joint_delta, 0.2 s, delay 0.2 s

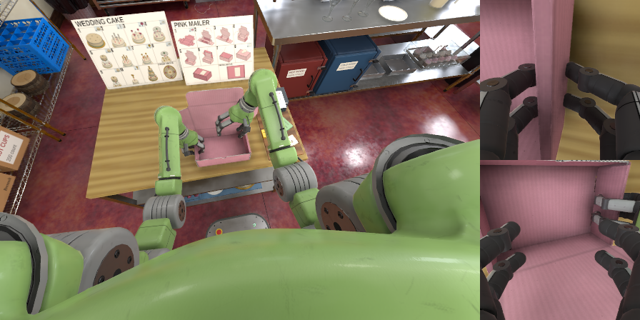R joints -5 -16 78 51 80 -137 -23, 513 -45 924, 0 45 -89, 0 89 45, 78, tips 18 -47 147, 18 47 147, -18 47 147, -18 -47 147. L joints -5 -10 53 63 57 -131 -35, 516 119 810, 0 -16 -99, 0 99 -16, 4, tips 19 10 142, 18 -9 142, -18 -10 142, -18 10 142. Torso joints 692. Base. Camera 118 -12 1517, 39 -8 -92, -19 -98 0

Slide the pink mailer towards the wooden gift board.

R513504496494508497491501t500499500i500500500m500500500r500500500 L489508498493496502509496t500481489i500526485m500528484r500470480 B507510493
